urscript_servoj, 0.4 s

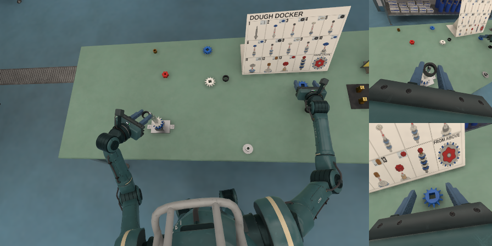R joints 20 52 -6 63 -130 31 2, 581 -630 40, 80 -26 -54, -31 -95 -1, 75. L joints 38 10 -4 110 44 -96 162, 552 130 237, 58 -56 -59, -71 -71 -1, 32. Torso joints 396. Base. Camera 184 -68 1074, 33 5 -94, -23 -97 -13
servoj([0.3415, 0.9088, -0.1081, 1.1034, -2.2767, 0.5395, 0.0359]) # right
rq_move(82) # right
servoj([0.6583, 0.1725, -0.0667, 1.9210, 0.7671, -1.6838, 2.8239]) # left
rq_move(180) # left
set_torso([0.396])
set_base([0.000, 0.000, 0.0000])

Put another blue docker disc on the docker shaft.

servoj([0.6398, 0.1489, -0.0954, 1.8732, 0.7303, -1.6185, 2.7959]) # left
rq_move(255) # left
